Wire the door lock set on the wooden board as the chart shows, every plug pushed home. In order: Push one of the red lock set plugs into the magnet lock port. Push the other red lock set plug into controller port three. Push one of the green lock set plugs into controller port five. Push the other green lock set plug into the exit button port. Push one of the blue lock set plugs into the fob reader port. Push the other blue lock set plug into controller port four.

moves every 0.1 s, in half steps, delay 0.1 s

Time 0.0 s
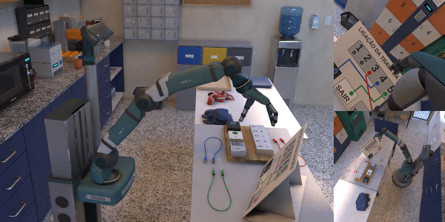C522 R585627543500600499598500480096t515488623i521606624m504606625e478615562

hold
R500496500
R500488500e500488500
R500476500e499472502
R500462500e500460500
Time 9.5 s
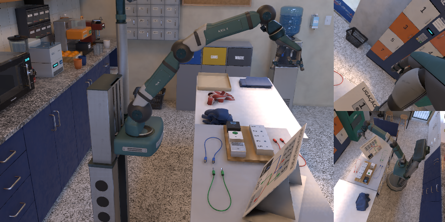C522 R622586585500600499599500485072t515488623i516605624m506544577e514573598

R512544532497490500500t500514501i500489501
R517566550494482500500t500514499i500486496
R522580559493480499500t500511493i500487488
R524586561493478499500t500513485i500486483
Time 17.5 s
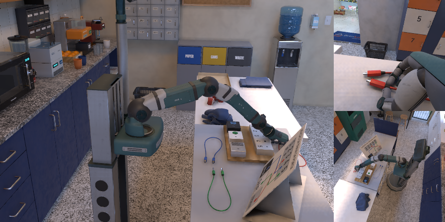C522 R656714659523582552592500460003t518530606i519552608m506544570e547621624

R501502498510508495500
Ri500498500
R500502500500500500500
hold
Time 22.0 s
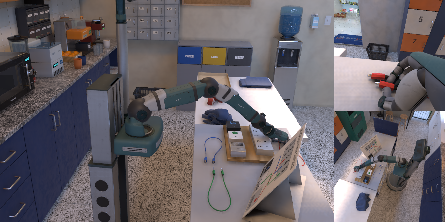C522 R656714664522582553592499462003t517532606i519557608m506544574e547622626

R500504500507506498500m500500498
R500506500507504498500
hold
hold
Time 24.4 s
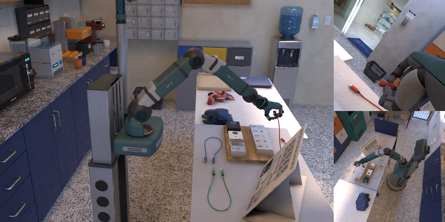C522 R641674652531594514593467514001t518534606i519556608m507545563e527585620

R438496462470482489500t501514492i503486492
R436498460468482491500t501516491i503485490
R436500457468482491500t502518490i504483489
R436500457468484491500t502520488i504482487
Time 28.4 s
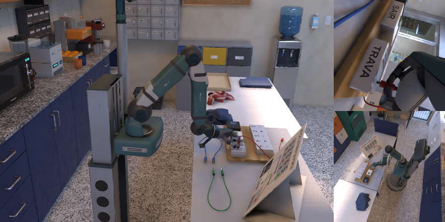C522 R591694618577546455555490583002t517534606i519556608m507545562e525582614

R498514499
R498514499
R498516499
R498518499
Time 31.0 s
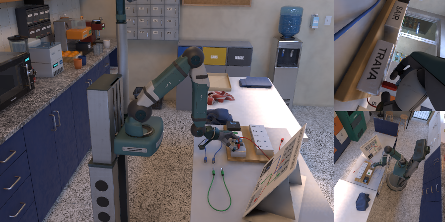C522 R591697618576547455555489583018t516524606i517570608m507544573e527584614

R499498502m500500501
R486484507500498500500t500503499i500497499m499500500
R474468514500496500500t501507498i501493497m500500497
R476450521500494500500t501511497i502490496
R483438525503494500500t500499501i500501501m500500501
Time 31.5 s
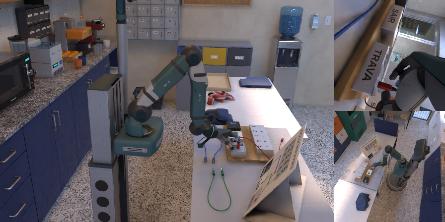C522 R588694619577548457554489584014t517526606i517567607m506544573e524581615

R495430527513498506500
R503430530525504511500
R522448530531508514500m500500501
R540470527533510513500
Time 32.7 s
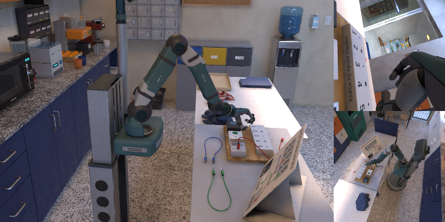C522 R607677637554582482574463557015t517526606i517568608m506543574e510571615

R554504529532516515500
R556506528532518515500
R556506528531518514500
R556506528531518514500
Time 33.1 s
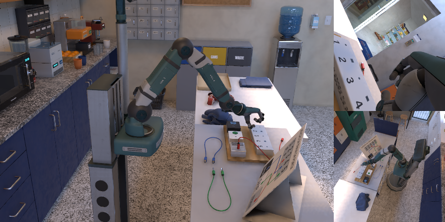C522 R618679643543590497584461538015t517526606i517568608m506543574e516575617

R554506529531518514500
R554506529531520514500
R556504528531520514500
R554506526529520515500
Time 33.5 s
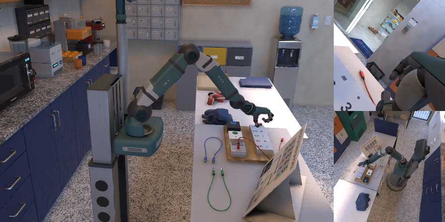C522 R629680650534593512592465518015t517526606i517568608m506543574e524581619

R554508526529520515500
R556512528529522515500
R557516526529522512500
R555520525529522512500
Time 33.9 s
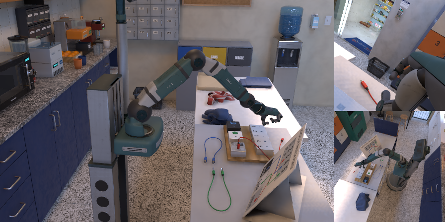C522 R641682656526593528597474497015t517526606i517568608m506543574e531589622

R553526525526520512500
R548534524524520513500
R544544520522518511500
R538550517519516509500
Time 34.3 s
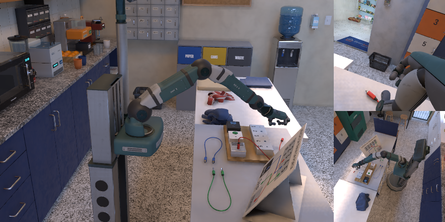C522 R652688662522588542597487478015t517526606i517568608m506543574e539601624

R532554515516514506500
R526556512514512505500
R523556510512510505500
R519548509510510506500
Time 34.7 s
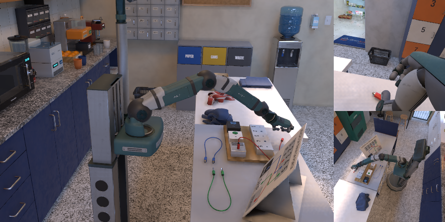C522 R659699666521584550594496467015t517526606i517568608m506543574e545615626

R512530505
R504510501503502500500
hold
hold
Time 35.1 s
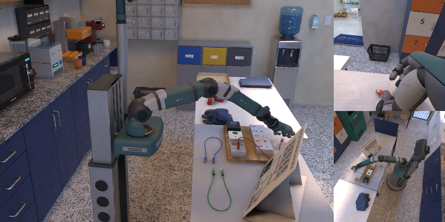C522 R661705668521582553593500463015t517526606i517568608m506543574e547623627

hold
hold
R500514500
R502528501
R502534501
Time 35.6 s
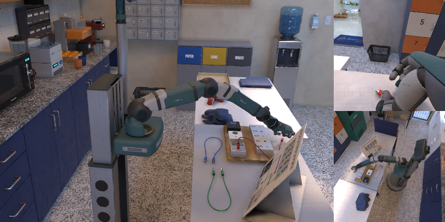C522 R661706668521582553593500463015t517526606i517568608m506543574e547623627

R502528501
R500524500
R500520500
hold
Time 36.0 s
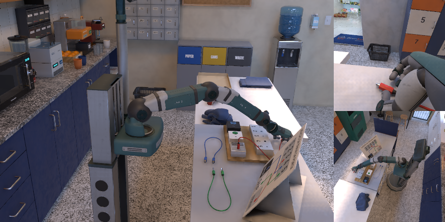C522 R662712668521582553593500463015t517526606i517568608m506543574e548628628

R500504500
hold
Rt500505500i500495500
hold
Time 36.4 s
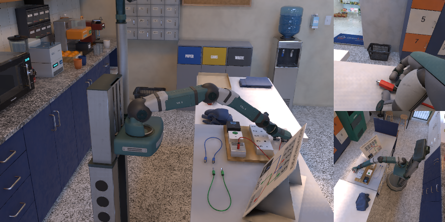C522 R662714668521582553593500463015t517526606i517568608m506543574e549630628

Rt501504500i501495500
Rt501502500i501495500
Ri501495500
Rt500502500i500495500
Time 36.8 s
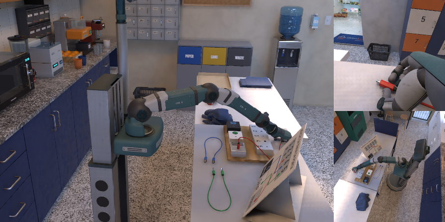C522 R662714668521582553593500463008t517530607i518563608m506543574e549630628

Rt500503500i500495500
Rt500504500i501495500
Rt500499500i500499500
Rt500500499i500499499m500500499
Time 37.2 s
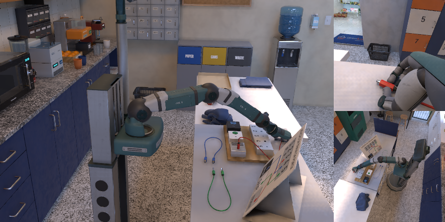C522 R662714668521582553593500463003t518533607i518557608m506543574e549630628

R500500500501500498500m500500498
R498500499504504498500t500502499i500498499m500500497
R498502499507504498500
R500504500505504497500
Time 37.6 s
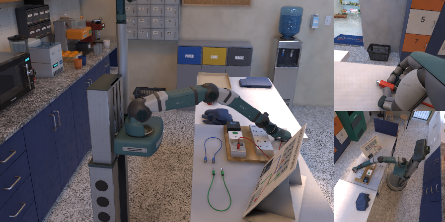C522 R662714668522581554592500462003t518532606i518557608m506543572e548629628

R500504500505504497500m500500499
hold
hold
Rt500502499i501497499
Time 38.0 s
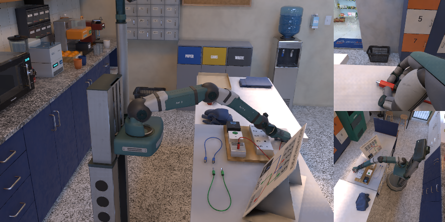C522 R662714668525579556591500459002t518533606i518557608m506544570e548629628

R500500500t501509496i502491495m500500499
R500492500t501515492i503485491m500500497
R500482500497498500500t502519489i504482488
R497474500494496498500m500500497
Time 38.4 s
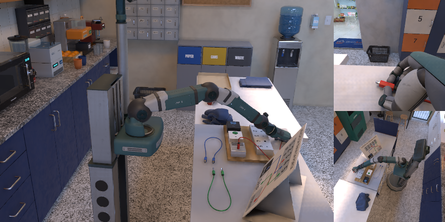C522 R662713668525579556591500459001t518534606i519556608m506544568e548628628

R496468499491492495500t503520489i504481487m500500497
R493458499485486492500t502516492i503484490m500500497
R490448496478482492500t502512494i503488493m500500497
R487440497474478490500t501509495i502490494m500501497
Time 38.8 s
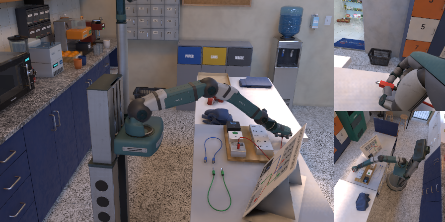C522 R661706667524582551594493467000t518534606i519556609m506544565e547623627

R486438495472476489500
R486440495471476488500m500501499
R486446495471476488500
R483456495472476489500
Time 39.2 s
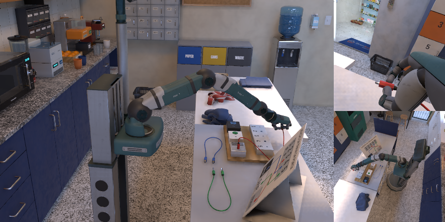C522 R658694666524589537597479486002t518534606i520556609m506545562e543611626

R481464497472478489500
R481470494471478488500
R481474494471476488500
R480480493471478488500
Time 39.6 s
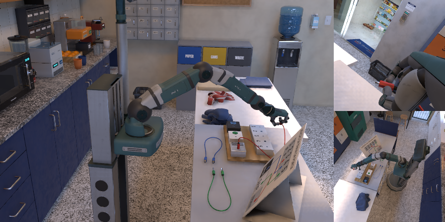C522 R654686664528593522595470507002t518534606i520556609m506545562e540603626

R478484494471478488500
R478488494471478488500
R478490494470478489500
R478492494471478488500
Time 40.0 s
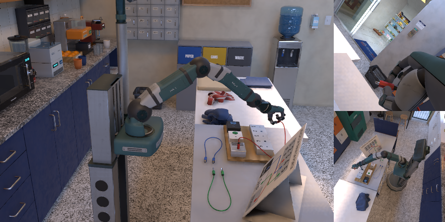C522 R650683662534594507589465529002t518534606i520556609m506545562e536597625

R477494493471478488500
R477498493469478486500
R477498493469478486500
R477500493471480488500t502509496
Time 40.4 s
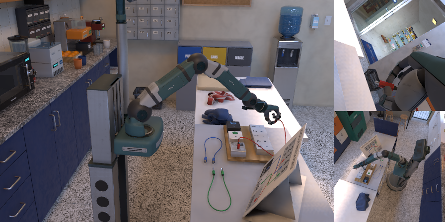C522 R645682660543590493579466551002t518534606i520556609m506545562e533593625

R477500493471480488500
R475502492469480486500
R477504490469480486500
R477506490469480486500
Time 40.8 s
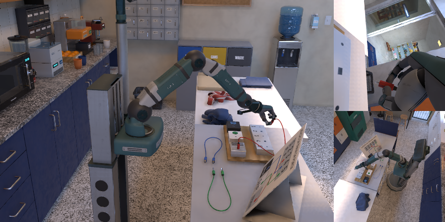C522 R641682658554582481567472568002t518534607i520556609m506545562e530590625

R477506493469480486500
R477508493469480486500
R475514492469482486500t502510495i501489492
R477522490472484489500
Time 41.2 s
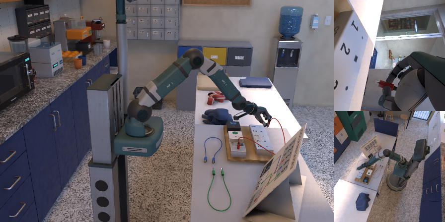C522 R636683656565571472554483582002t518534607i520556609m506545562e528588625

R478530492475486489500t502511495
R483536493479488490500i502488492
R486536495485492492500t502512494
R493522496493496496500
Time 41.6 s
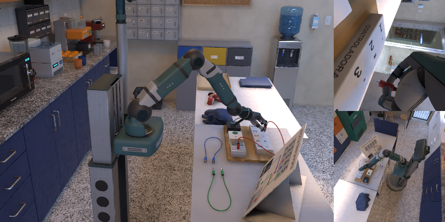C522 R632689654573560468544493589002t519534607i518556608m506545562e529589626

R497508497496498499500
R498500499t501510495i502490493
Rt501509496i502491494
hold
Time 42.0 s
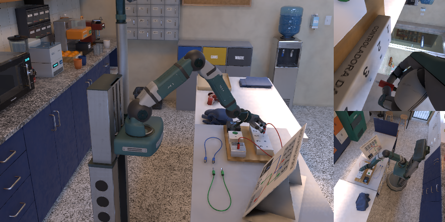C522 R632691654574559468543495590002t519534606i518556608m506545562e530590626

R499504502494496498500
R497506503490494494500
R497508503490494494500
R500508503491494495500
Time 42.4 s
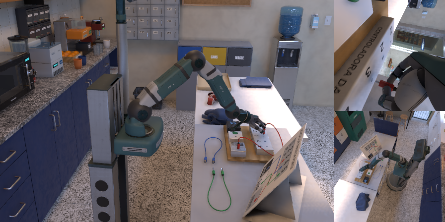C522 R631692654577555467540499592002t519534607i519556608m506545562e530590627

R499508502494496498500
R500508500
R500510500
R500510500
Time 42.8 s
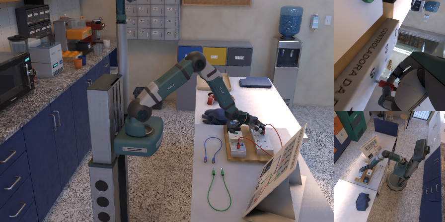C522 R632694655578553467538501592002t519534607i519556608m506545562e531592627

hold
Rt502511495i503489493
Rt502513494i503487491
Rt502515493i503485490
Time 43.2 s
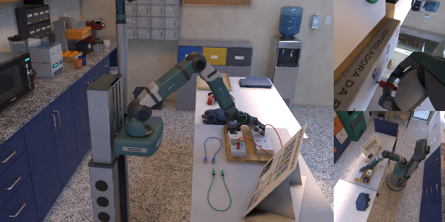C522 R631694655578553467538501592002t518534607i518556608m506545562e532592627

R500504500t503518490i504483487
R500506500503502500500t503520489i504481486
R498510499504502501500
R498512499504502501500
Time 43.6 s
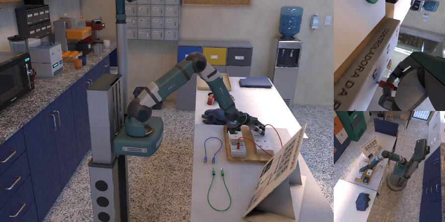C522 R632694655578553467539500592002t518534607i519556608m506545562e532592627

R498516499
R500516497502502501500
R500518497
R500520497
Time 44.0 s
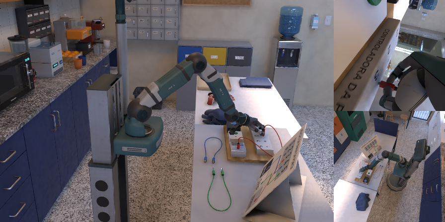C522 R631695655578554468540498592001t517534606i519556608m506545562e532593628

R500522497
R500522497
R498522499
hold
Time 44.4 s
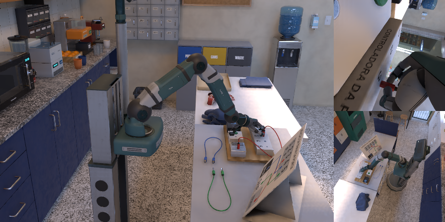C522 R631697654578554468540497592001t516534606i519556608m506545562e533594628

Rt504519488i504481486
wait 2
R500508500
R500500500
R500498500
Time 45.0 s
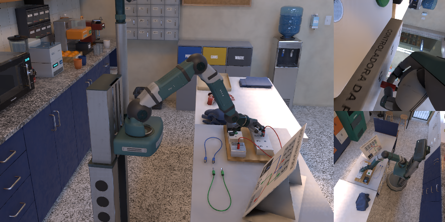C522 R631697654578554468540498592001t516534606i519556609m506545562e533594628

Rt503515492i503485491
Rt501505497i501495497
Rt500499500i500501500
Rt500496500i500503500
Rt499494501i499505500
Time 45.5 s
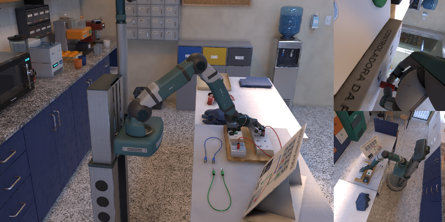C522 R631697655578554468540498592003t516533607i519557609m506545562e532594628

Rt499487500i498515499m500499505
R500500497t500490501i498512499m500499506
R500500497t501496499m500501507
Ri500501499m500500506
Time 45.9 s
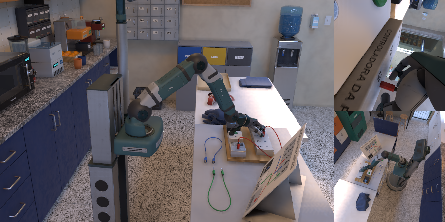C522 R631697654577554467540498592021t515522607i517570608m506544567e533594628

Rt501502499m500500505
Rm500499504
hold
hold
R488484505500498500500t500501500i500499500
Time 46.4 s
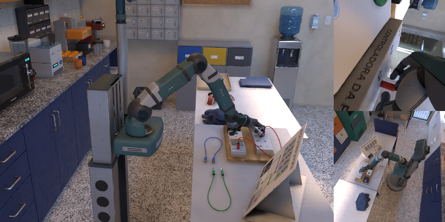C522 R631697654577554467540498592019t517523606i517570607m506544574e533594628

R474468512500496500500t501506499i501494499m500500498
R467450514500496500500t500503500i500498500m499500500
R467440511502496501500t501507498i501494498m500500498
R469426508509502505500t500498501i500502501m500500501
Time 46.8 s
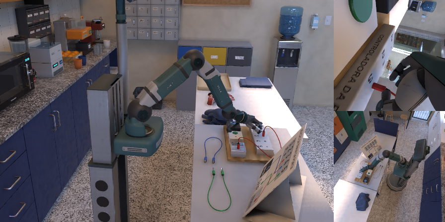C522 R627691656578554469538498592013t517527606i517566607m506543573e528588627

R470418503516506509500
R477432496522512511500
R485452490528516514500
R490468484529520515500
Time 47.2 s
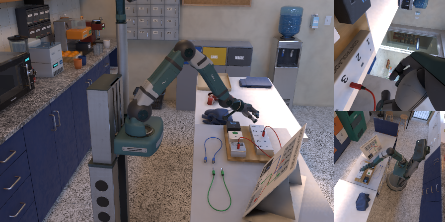C522 R621676657574561472542491590015t517526606i517568608m506543574e517577624

R490472478529520515500
R486476474529522512500
R486476474529522512500
R486478474528522514500
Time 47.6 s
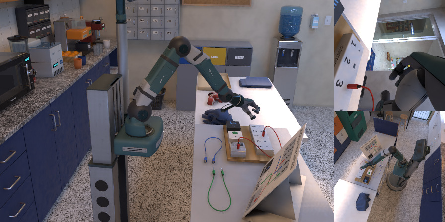C522 R618670653563574476556477580016t517525607i517568608m506543574e512573621

R486480474528522514500
R484480473529522512500
R484480473528522511500
R484480473528522511500
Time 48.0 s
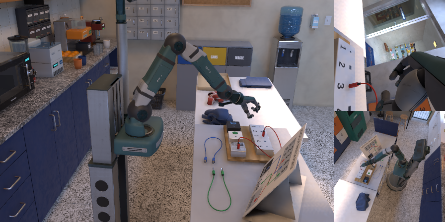C522 R614666649553583484570468564016t517525607i517568608m506543574e506569617

R484480473528522511500
R484482473528522511500
R486484474528522511500
R486484474528524511500
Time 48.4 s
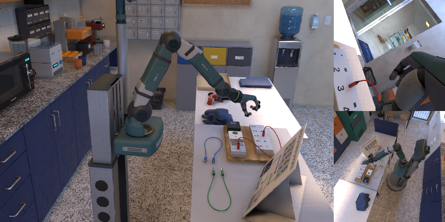C522 R610662644544589494581463545016t517525607i517568608m506543574e501566614

R486484474528524511500
R486486474529524509500
R487488475529524509500
R487490478529524509500
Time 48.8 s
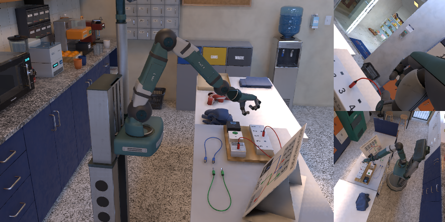C522 R607659639537593506590462522016t517525607i517568608m506543574e496564612

R487494478529522509500
R489498479527522508500
R490504484527522508500
R494512489529522509500
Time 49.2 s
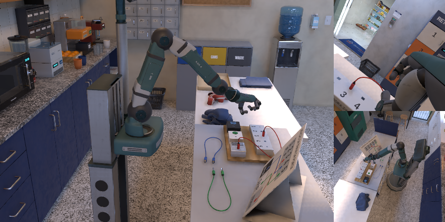C522 R604658635534592520594466499016t517525607i517568608m506543574e493563610

R498518493527520508500
R498518496522516506500
R498514496517512505500
hold
